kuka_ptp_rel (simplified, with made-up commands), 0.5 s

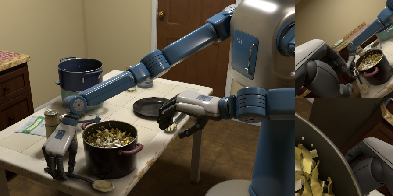R joints 64 -1 -54 27 67 -49 -31, 968 40 21, -3 2 -100, 70 72 0, 29, tips 22 42 177, 34 92 178, 9 91 178, -14 57 94, -30 56 85. L joints 133 89 -143 123 -49 20 130, 621 322 324, 32 -39 -86, -55 66 -50, 34, tips 21 -39 176, 30 -94 178, 6 -94 178, -17 -95 172, -39 -97 155. Torso joints 408. Camera 1011 1189 848, -29 -87 -41, -95 31 1

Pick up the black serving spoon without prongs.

R: PTP_REL {A1 0.00, A2 -0.03, A3 0.03, A4 -0.05, A5 -0.01, A6 0.00, A7 -0.03}
R: GRIP(4.9)
R: SET_thumb({thumb_x 0.3, thumb_y 2.8, thumb_z -0.6})
R: SET_index({index_x 0.0, index_y -8.4, index_z 0.1})
R: SET_middle({middle_x 0.0, middle_y -3.1, middle_z 0.2})
L: GRIP(34.4)
